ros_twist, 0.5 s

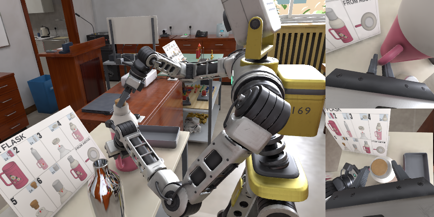R 532 -89 1085, 55 16 -82, 26 -96 -1, 65. L 531 7 891, 44 -42 -79, -69 -72 0, 14. Base. Camera 126 748 1441, 25 -88 -40, -97 -25 -6

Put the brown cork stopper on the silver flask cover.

right_twist: {linear: {x: 0.000, y: 0.000, z: -0.001}, angular: {x: 0.00, y: 0.00, z: 0.00}}
right_gripper: {position: 0.032}
left_twist: {linear: {x: 0.000, y: 0.000, z: 0.000}, angular: {x: 0.00, y: 0.00, z: 0.00}}
left_gripper: {position: 0.000}
cmd_vel: {linear: {x: 0.000, y: 0.000}, angular: {z: 0.000}}
